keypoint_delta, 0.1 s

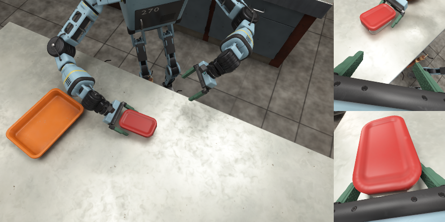R -161 997 411, 78 57 -27, -34 1 -94, 110. L 106 842 520, -69 70 -16, -22 0 98, 110. Camera 1018, 1 90 43, 100 -1 0

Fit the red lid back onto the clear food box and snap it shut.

R491491503 L500500500
